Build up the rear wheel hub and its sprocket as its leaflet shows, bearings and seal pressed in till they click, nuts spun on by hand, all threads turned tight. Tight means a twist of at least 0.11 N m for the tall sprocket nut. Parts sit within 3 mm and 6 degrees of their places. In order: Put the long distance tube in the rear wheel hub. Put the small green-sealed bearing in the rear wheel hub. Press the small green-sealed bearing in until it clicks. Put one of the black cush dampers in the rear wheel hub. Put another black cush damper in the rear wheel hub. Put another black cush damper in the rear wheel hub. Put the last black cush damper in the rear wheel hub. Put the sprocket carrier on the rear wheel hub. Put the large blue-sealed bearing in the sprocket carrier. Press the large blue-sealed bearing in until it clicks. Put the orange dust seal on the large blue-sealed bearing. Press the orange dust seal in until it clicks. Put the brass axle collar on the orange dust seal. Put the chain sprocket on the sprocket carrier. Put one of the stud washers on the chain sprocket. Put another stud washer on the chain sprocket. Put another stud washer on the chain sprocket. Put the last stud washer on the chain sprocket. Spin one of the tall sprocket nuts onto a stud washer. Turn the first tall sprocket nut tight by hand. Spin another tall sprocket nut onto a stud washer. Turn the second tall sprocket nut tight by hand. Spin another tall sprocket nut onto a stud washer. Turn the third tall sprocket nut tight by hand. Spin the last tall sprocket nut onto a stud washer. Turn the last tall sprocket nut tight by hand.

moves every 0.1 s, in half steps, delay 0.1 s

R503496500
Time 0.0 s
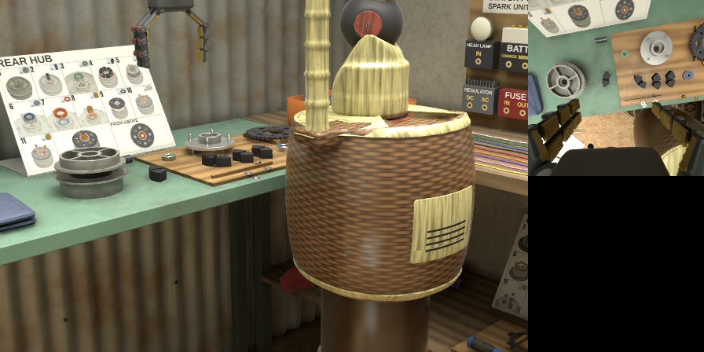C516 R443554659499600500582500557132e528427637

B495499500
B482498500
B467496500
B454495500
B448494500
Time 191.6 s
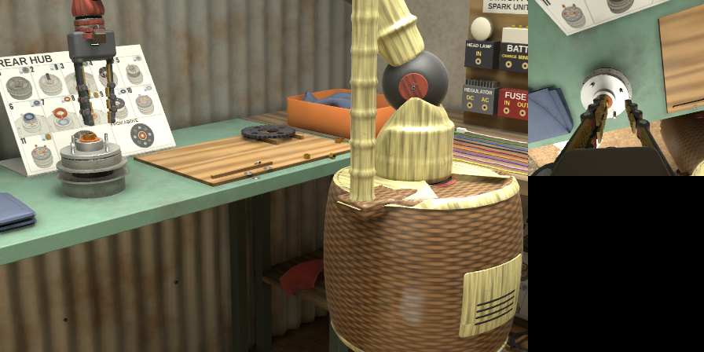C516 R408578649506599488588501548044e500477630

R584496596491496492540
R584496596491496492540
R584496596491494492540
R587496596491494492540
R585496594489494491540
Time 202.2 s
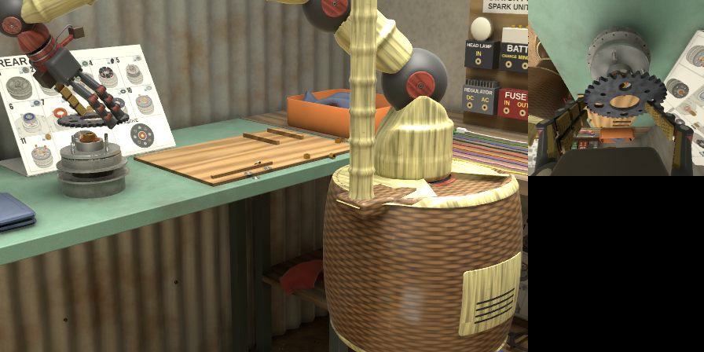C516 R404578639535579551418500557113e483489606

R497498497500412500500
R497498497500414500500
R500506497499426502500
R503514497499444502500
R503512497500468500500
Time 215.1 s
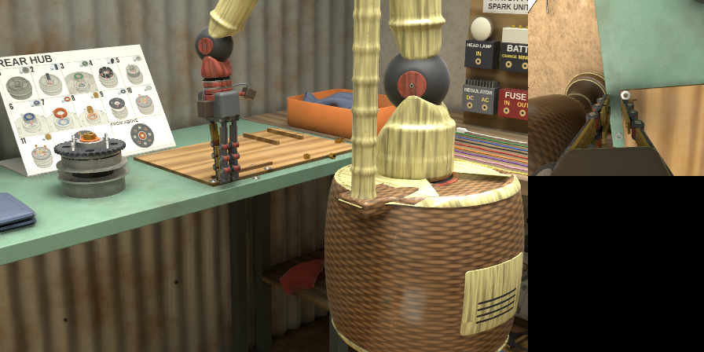C516 R470612641505600494438508578024e529461624

R504494501
R503490503502500501506
R494482501506498505500
R485478496511496509500
R484482494518494515500
R487492497525494520500
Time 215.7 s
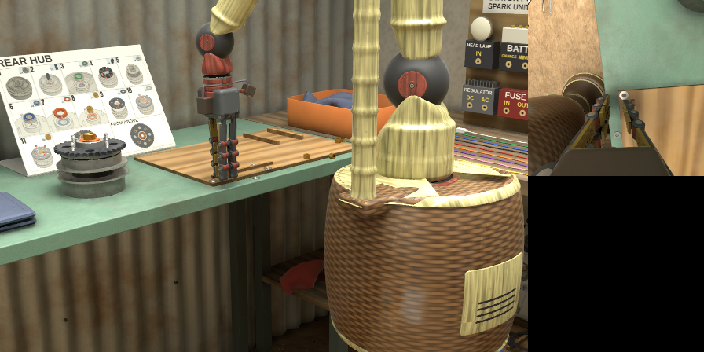C516 R468609641501600499437501578030e533459620

R485500496523494519500
R480502493516494516500
R484502494
hold
R503498500502500501500
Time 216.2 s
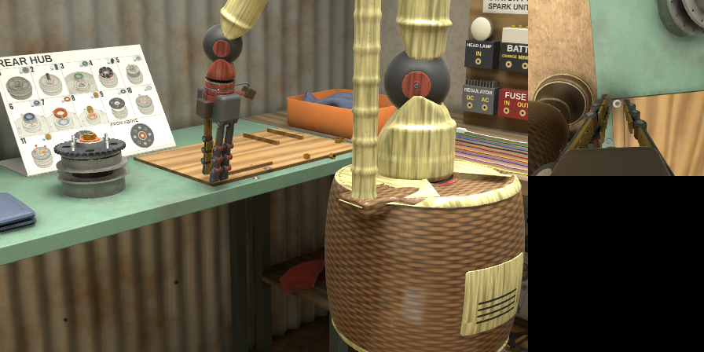C516 R464609640488598513435482574029e536459617

hold
hold
R500502500
R500510500
R500514500
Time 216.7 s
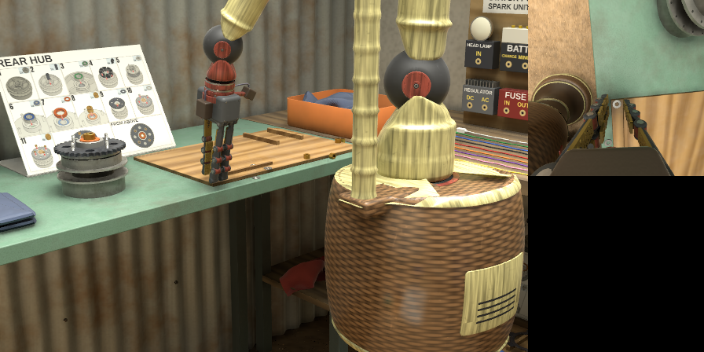C516 R464610640488598514435482573030e535460617

R501510498
R503506500
R503504500
hold
hold
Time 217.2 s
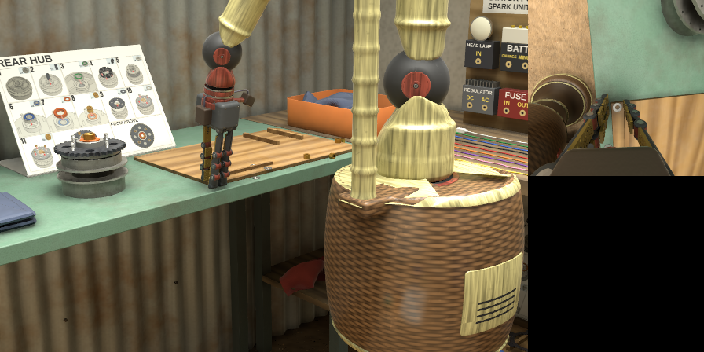C516 R464613640488598514435482573029e533461617

R505498497
R508496494
R509496492
R509496492
hold
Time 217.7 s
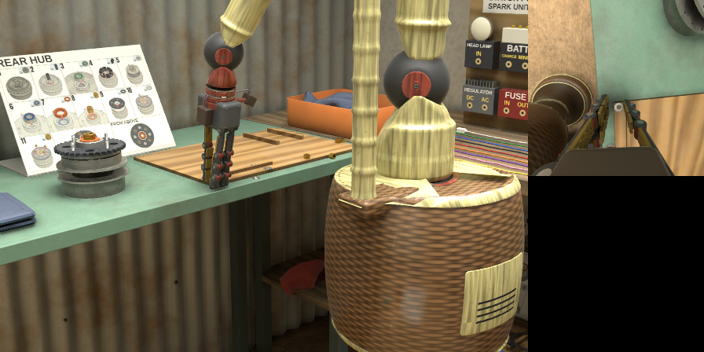C516 R465612639488598514435481573030e534460617

hold
R500498503
R498496506498500499491
R498496506
hold
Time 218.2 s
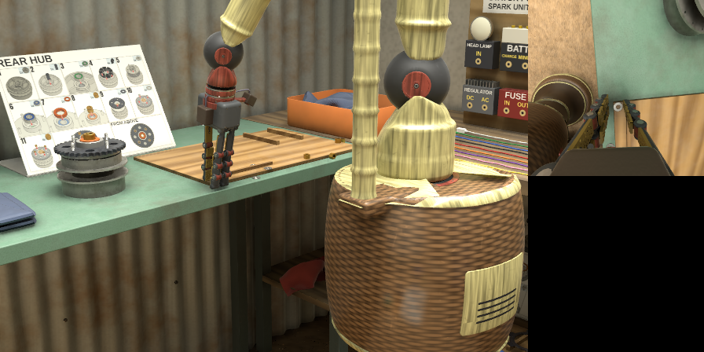C516 R464612640488598513435483574029e533460617

hold
hold
hold
hold
hold
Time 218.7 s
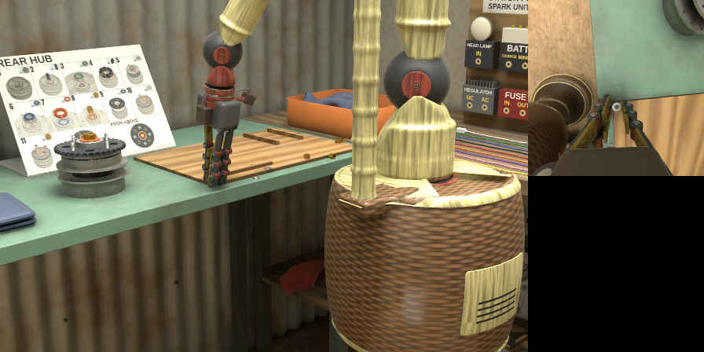C516 R464612640488598513435482574021e533460617

R501500498
hold
R503500500
hold
R503500500500500500497
hold
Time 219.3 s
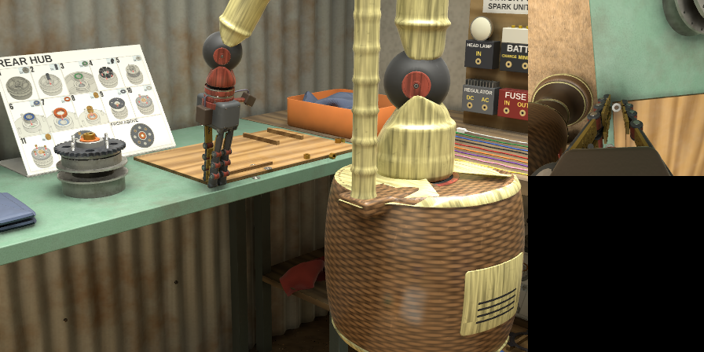C516 R464613640488598513435482574020e533461617

hold
hold
R504500498500500500497
hold
hold
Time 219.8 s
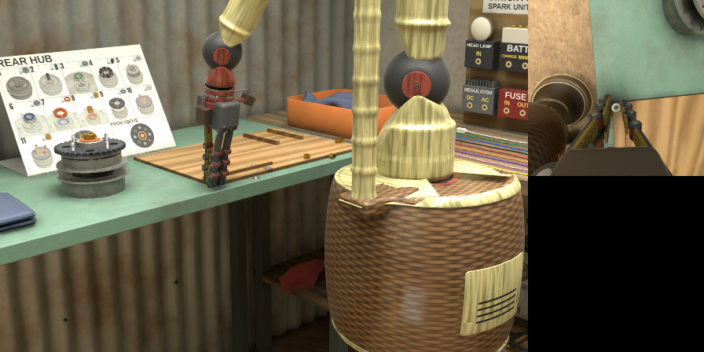C516 R464613640488598514435482574018e533461617

R504500498500500500496
R504500498500500500509
hold
hold
R503500500
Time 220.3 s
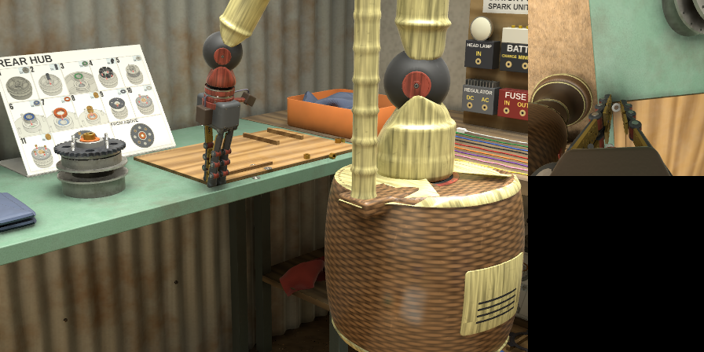C516 R464612640488598514435482573017e533461617

R503498500
hold
R503498500
hold
R503496500
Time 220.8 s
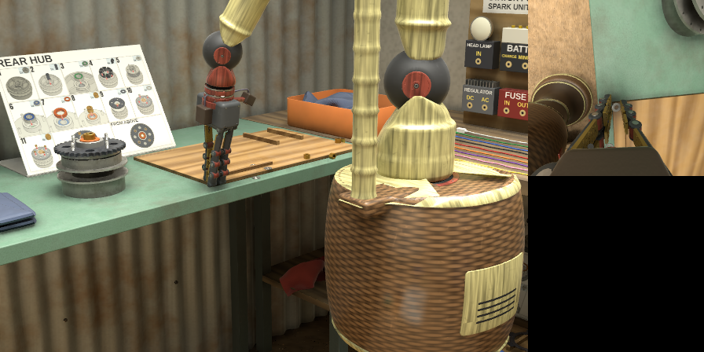C516 R464612640488598514435482574017e533460617

R503492500
R503490500
R503490500
hold
hold
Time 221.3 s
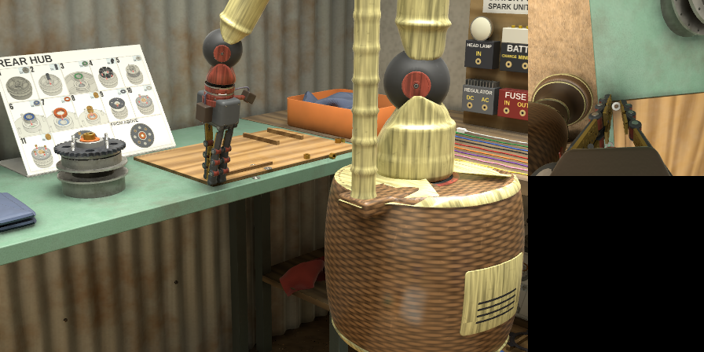C516 R464611640488598514435482574017e534460617

hold
R503500500
R503502500
R503502500
hold
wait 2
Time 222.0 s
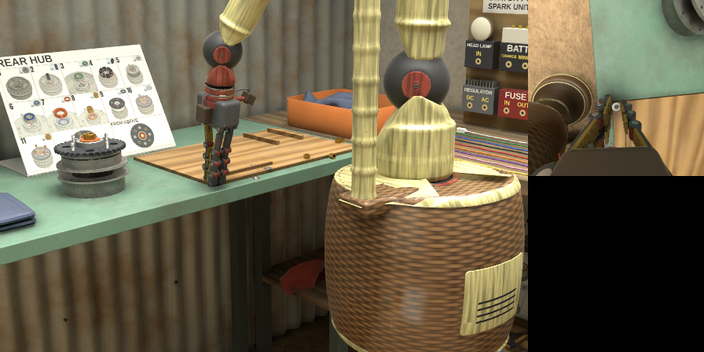C516 R464612640488598514435482574017e534460617

R503496500500500500507
hold
hold
hold
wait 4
R503492500
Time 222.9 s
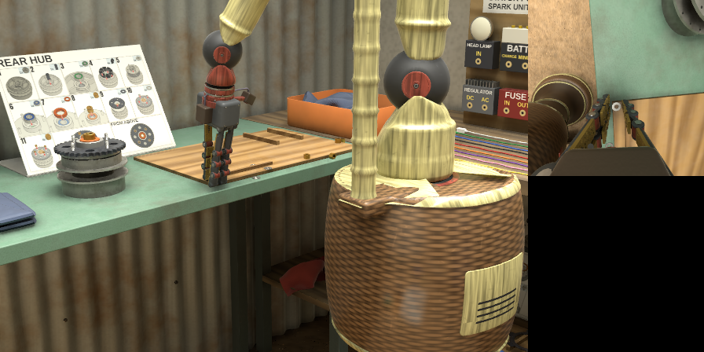C516 R464612640488598513435482574024e534460617

R503488500
R503484500
R503486500
R501488498
hold
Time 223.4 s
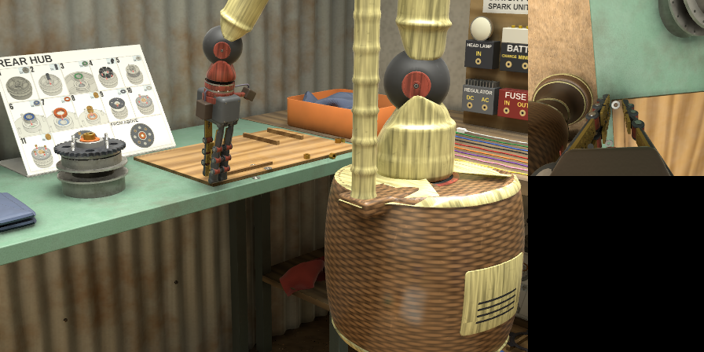C516 R464609640488598514435482574024e536459617

hold
hold
hold
R503502500
R502510501
R502512501
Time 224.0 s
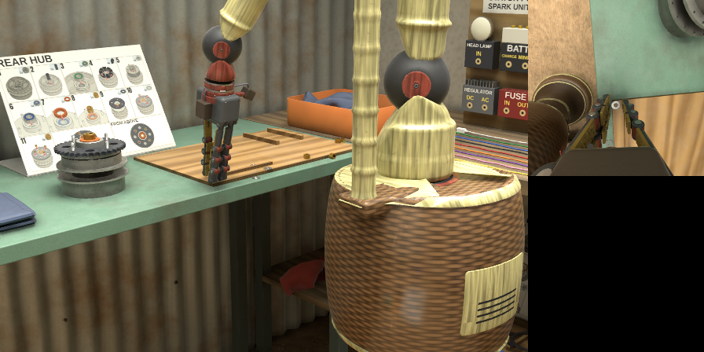C516 R464610640488598513435482574024e535460617

R502510501
R502506501
R503504500
hold
hold
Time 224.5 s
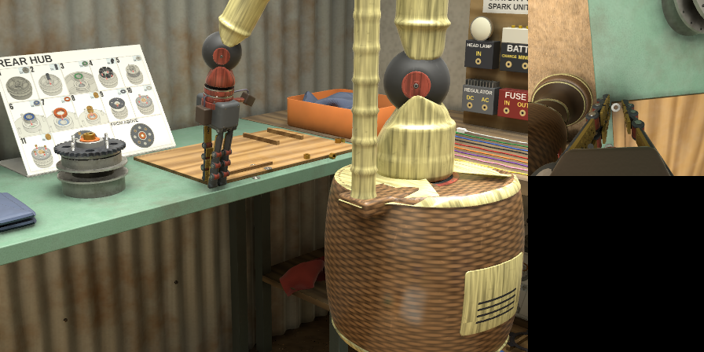C516 R464613640488598514435482574024e533461617

hold
R503496500
R504496498
hold
R504496498
R504496498499500502496
hold
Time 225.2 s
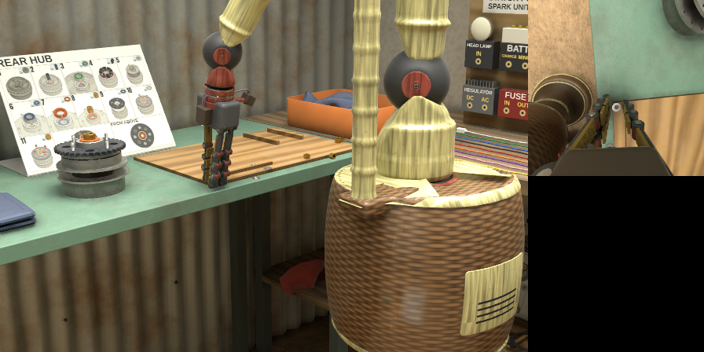C516 R464613640488598513435482574024e533461617

hold
hold
hold
hold
hold
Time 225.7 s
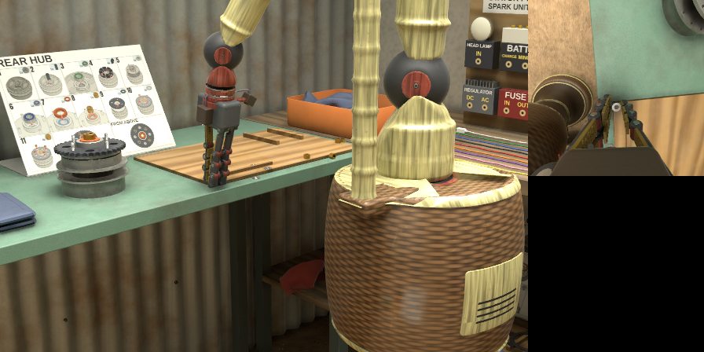C516 R464612640488598513435482574020e534460617

R503498500
R503500500
hold
hold
R501500498500500500497
hold
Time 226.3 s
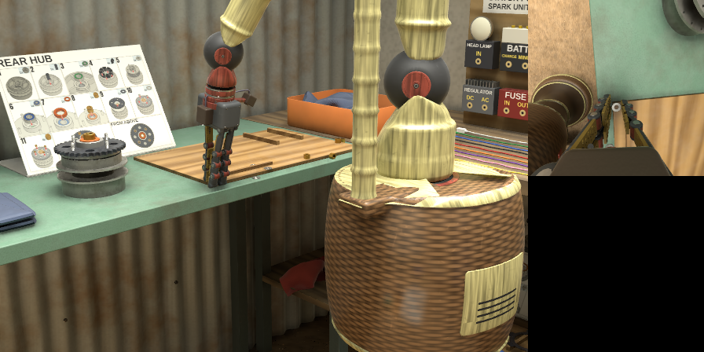C516 R464613640488598513435482574020e533461617

hold
R503500500
R503500500500500500500
hold
hold
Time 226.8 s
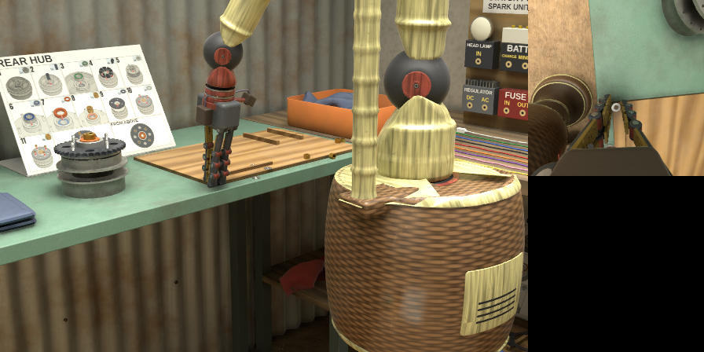C516 R464613640488598513435482574018e533461617

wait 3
R503498500
hold
R503496500
hold
R503494500
R504490498
R503488500
hold
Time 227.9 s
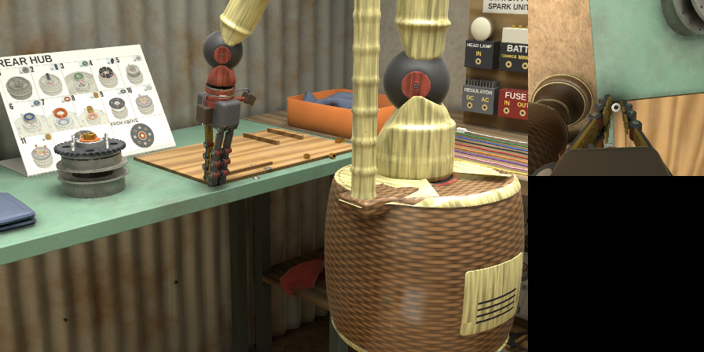C516 R464611640488598513435482574018e534460617

hold
R501496498
hold
hold
hold
R503492500
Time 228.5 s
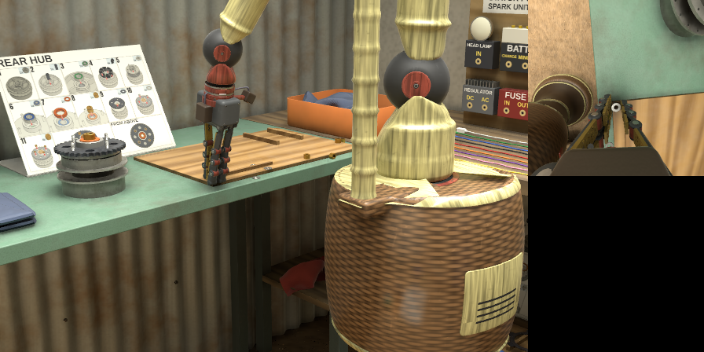C516 R464611640488598513435482574018e534460617

R503488500
R503484500
R503482503
R505474519
R506472536
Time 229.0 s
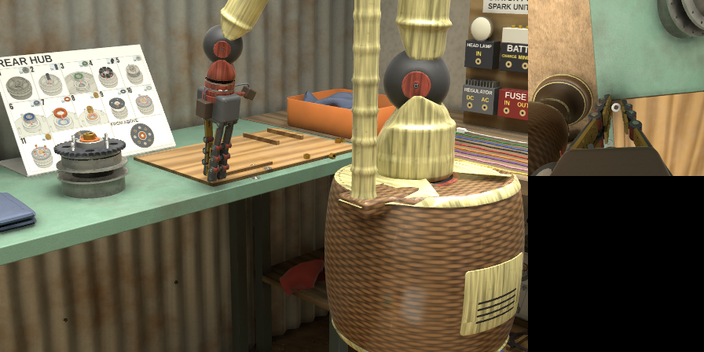C516 R464608640488598513435482574018e537458617

R507492542
R505518535
R503526521
R502514507
R503504500
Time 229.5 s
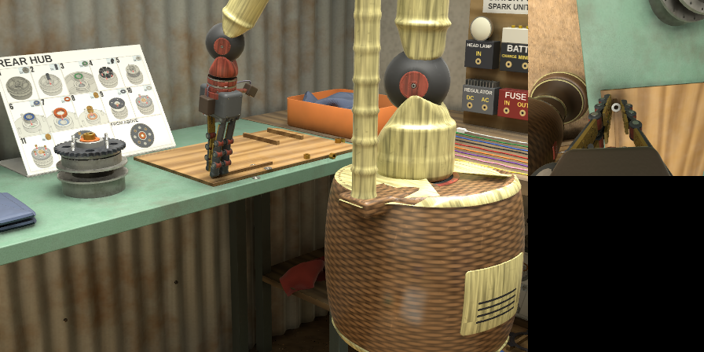C516 R465610649488598513435482574018e535460620

R505500497500500500509
hold
hold
hold
hold
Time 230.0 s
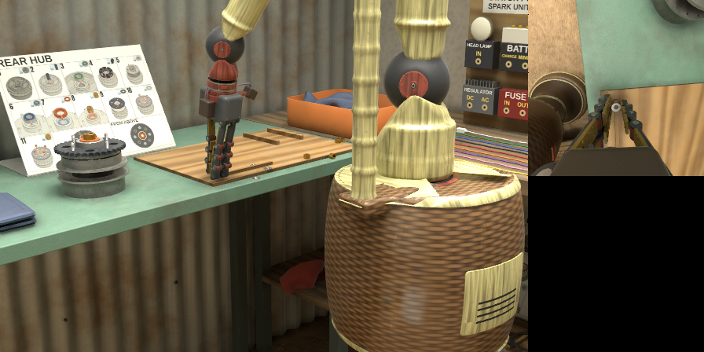C516 R465611648488598513435483574025e535460620

hold
hold
R502498501494500495500
R499498502487500487500
R497498503483500483500
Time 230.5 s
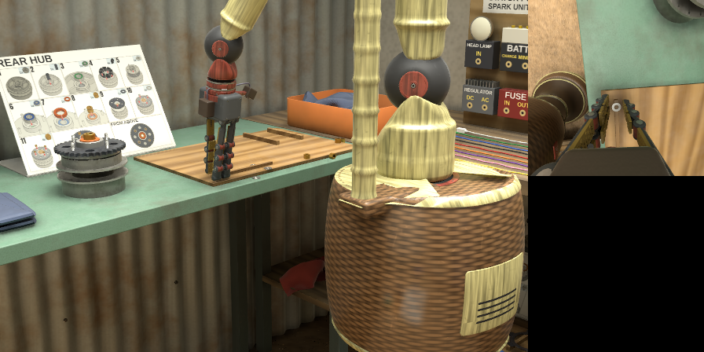C516 R465611648492599509434488574027e532460622

R499498502482500485500
R500496500488500490500
hold
hold
R504498498499500502489
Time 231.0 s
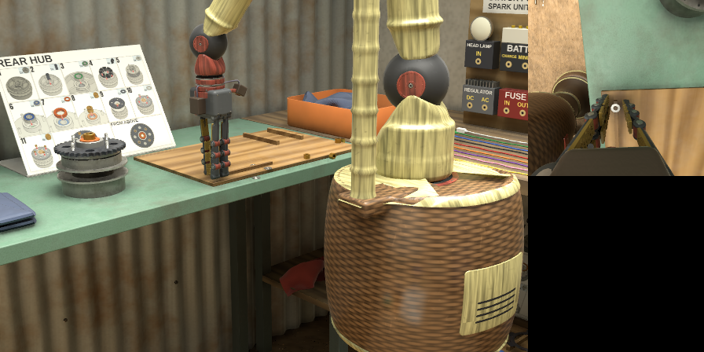C516 R464611649500600500434500575027e528462625

hold
hold
hold
hold
hold
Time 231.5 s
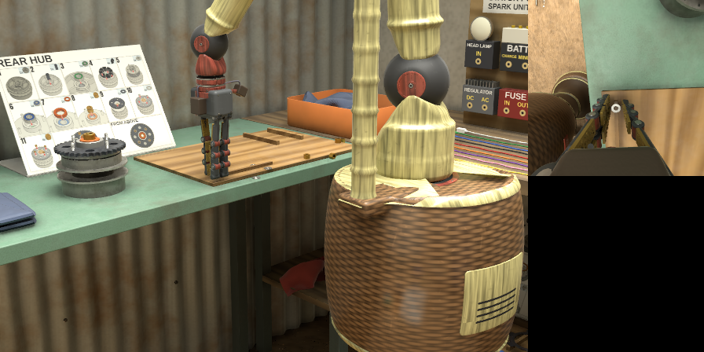C516 R464611649500600499434500575018e528462625

hold
hold
R503490500
R503480500500502500500
R501454498500506500500
R497428500500510503500
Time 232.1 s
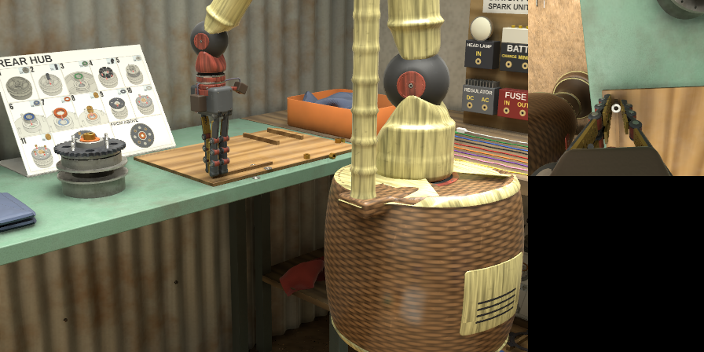C516 R464607648500600499435501576018e530460624

R487400500498520506500
R478386498495528506500
R456384497494534508500
R434398498494538508500
R407430496495540509500
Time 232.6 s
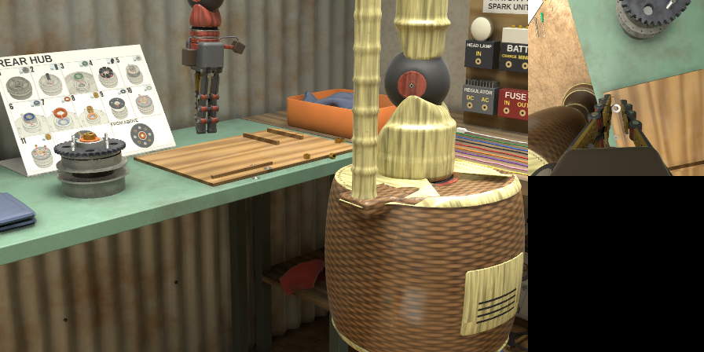C516 R458583648494600497453499588018e542454620

R386460493495542509500
R376482493497544510500
R373494493497544513500
R375496495498544514500
R376496493498542514500
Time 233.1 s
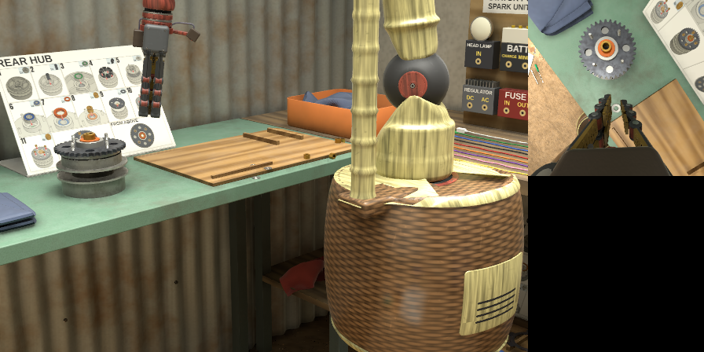C516 R427575647485599498489500599018e529457622

R376496493500540513500
R374500492501540514500
R377506494501536514500
R387516495503532513500
R416530495502522510500
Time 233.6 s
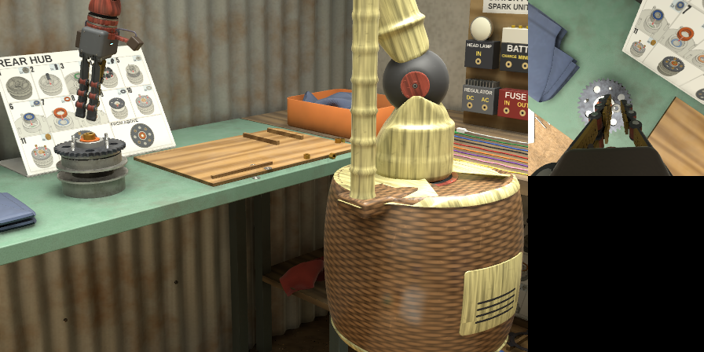C516 R392577646476597506526500597018e505470622

R446538496502514507500
R476528498
hold
hold
hold
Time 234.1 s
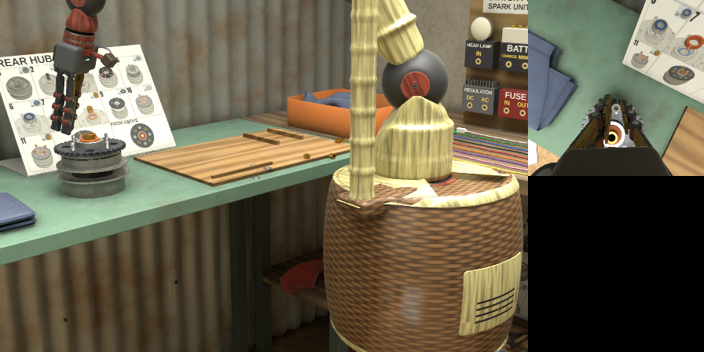C516 R385582646474596509532500595018e499475622

R514502496
R524508494
R522508495
R511502496
R504502498
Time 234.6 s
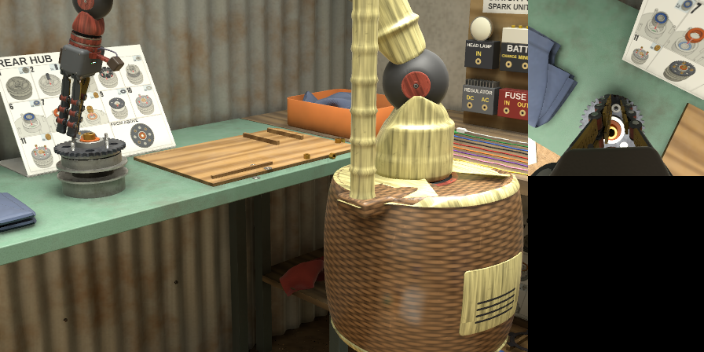C516 R388584645473596509531500595018e501474622

R501502498
hold
R503498500
R503498500
R502498501
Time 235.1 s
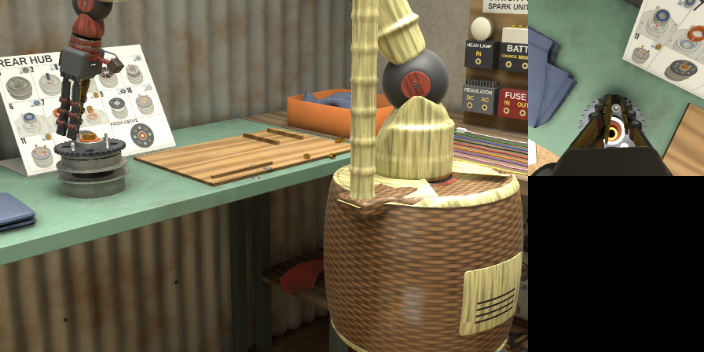C516 R388585645473596509532500595018e500474622

R499498502498502499500
R499498502498502493500
R500498500496500486500
R499498502494500482500
R499498502494500479500
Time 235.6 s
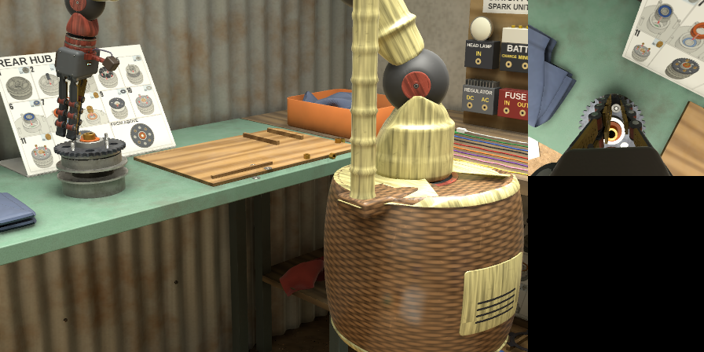C516 R387586645482598506532500595018e495478623

R499498502492500478500
R500500500492500478500
R500502500493500481500
R502504501496500489500
R503504500
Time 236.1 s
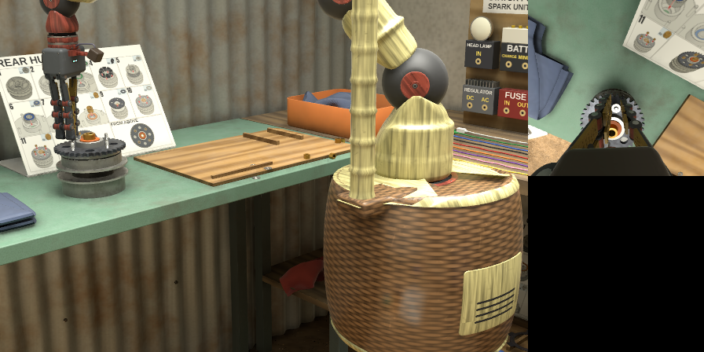C516 R386587645500600500532501595018e486487626

R503504500500500500500
R503504500
R503504500
hold
hold
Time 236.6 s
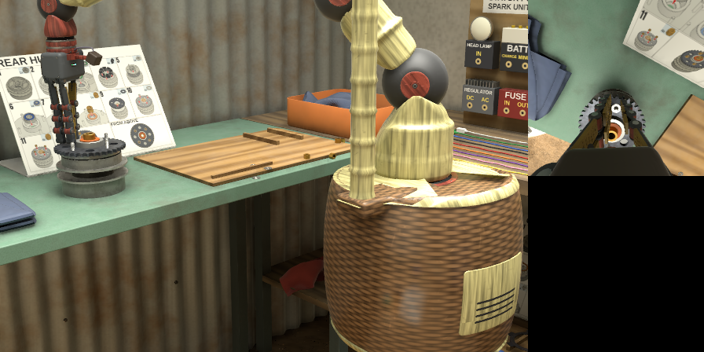C516 R386589645500600499532501595018e485488626

hold
R503496500500500500506
hold
hold
hold
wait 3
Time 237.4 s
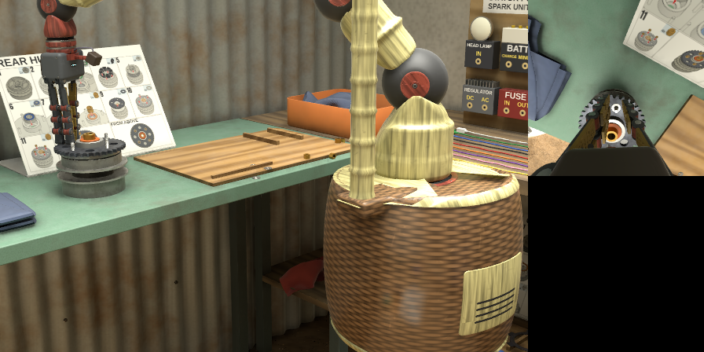C516 R386589645500600499532501595024e485488626

hold
R504472498
R510450501
R536444504502494501500
R570460509500488500500
R601474513498482499500
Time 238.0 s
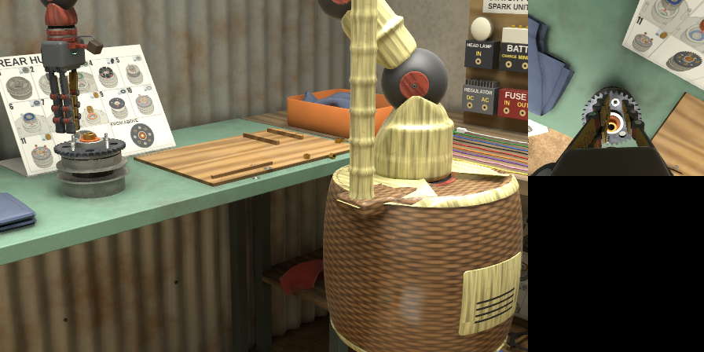C516 R390581646500600500530500596024e492480625

R615484518497476500500
R621494517497472500500
R622496519498470499500
R621496517498468499500
R621496517497466497500
